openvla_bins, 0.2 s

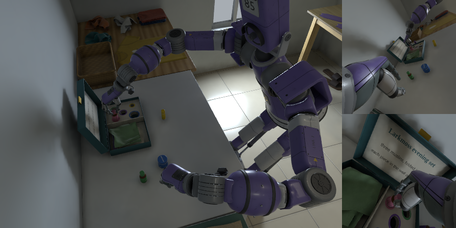R -282 -12 1267, 4 69 72, -96 22 -15, 11, tips 15 32 124, 23 57 125, 6 59 125, -10 44 56. L 5 230 865, -15 55 82, 76 60 -26, 13, tips 15 -27 124, 15 -67 126, 6 -44 74, -10 -40 66. Base. Camera 971, -5 -69 -72

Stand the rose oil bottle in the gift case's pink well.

128 129 130 128 128 128 0 128 128 128 128 128 128 128 128 128 128 128 128 128 128 128 128 128 128 36 128 128 128 128 128 128 128 128 128 128 128 128 128 128 128
